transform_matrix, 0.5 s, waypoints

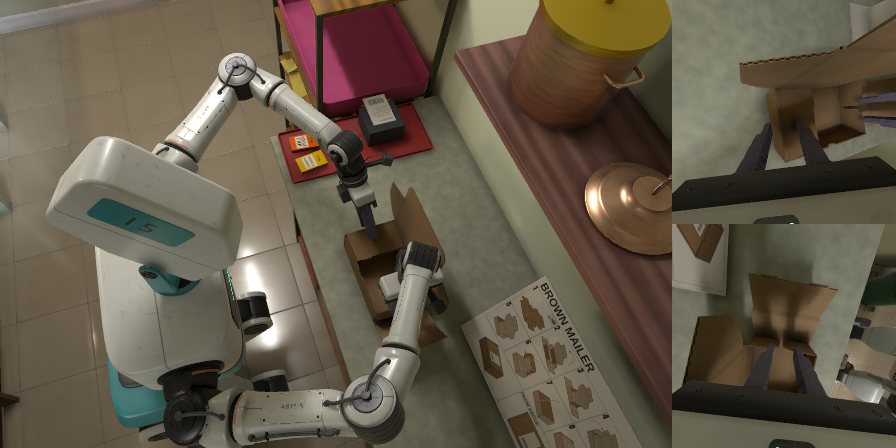R 507 -96 80, -2 -2 -100, -100 -5 2, 35. L 500 115 78, 16 -37 -92, 3 -93 38, 44. Base. Camera 229 -395 1215, 15 43 -89, 96 -29 2
right matrix: 0.050 -0.999 -0.022 0.507 -0.999 -0.049 -0.016 -0.096 0.015 0.023 -1.000 0.080; gripper: 0.035
left matrix: 0.986 0.027 0.162 0.500 0.085 -0.926 -0.367 0.115 0.140 0.376 -0.916 0.078; gripper: 0.044
base: 0.000 0.000 0.000

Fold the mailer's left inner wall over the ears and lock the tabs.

right matrix: 0.048 -0.999 -0.025 0.506 -0.999 -0.048 -0.001 -0.096 0.000 0.025 -1.000 0.075
left matrix: 0.985 0.020 0.172 0.499 0.077 -0.940 -0.333 0.113 0.155 0.341 -0.927 0.076
